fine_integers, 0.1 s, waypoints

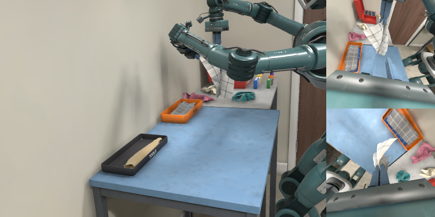R 492 -71 350, -2 -1 -100, 85 -53 -1, 2. L 514 111 332, -15 -84 -52, -98 19 -2, 30. Base. Camera 125 1398 499, 40 -87 -28, -92 -40 -7
49154,-7110,35048,27448,15238,-369,187,51443,11090,33166,14037,-17315,8201,3005,0,0,0

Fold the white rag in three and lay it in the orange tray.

49125,-7297,35107,25387,18426,-347,22,51875,10419,33867,13880,-17830,7784,3005,-9,-35,0
